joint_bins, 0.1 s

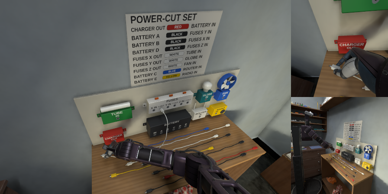R joints 47 13 -79 80 26 -44 100, 506 133 889, -10 66 -75, 97 -10 -21, 2, tips 12 28 104, 14 48 105, 6 37 56, -8 34 51, -18 33 46. Torso joints 783. Base. Head -8 38. Camera 137 -13 1518, 78 -11 -61, -14 -99 0

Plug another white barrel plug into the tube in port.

126 130 136 136 132 119 139 0 128 128 128 128 127 128 128 128 128 128 128 128 128 128 127 128 128 128 128 128 128
